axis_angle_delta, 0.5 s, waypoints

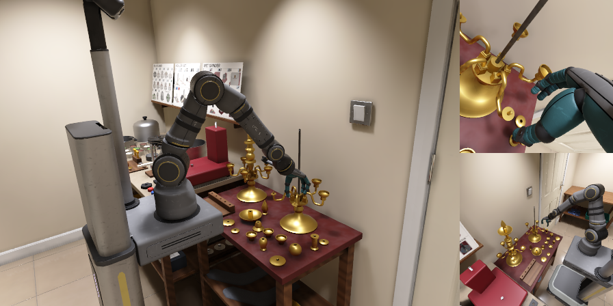R 488 -106 200, 0 4 -100, 98 -21 -1, 55, tips 12 6 104, 20 73 105, 6 73 105. Base. Camera -271 -860 704, 51 80 -31, 83 -55 -6

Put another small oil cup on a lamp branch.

position: -6.9 1.4 -10.6; rotation: -0.17 0.00 0.99 10.6; gripper: 5.5; thumb: 0.0 0.0 0.0; index: 0.0 0.0 0.0; middle: 0.0 0.0 0.0
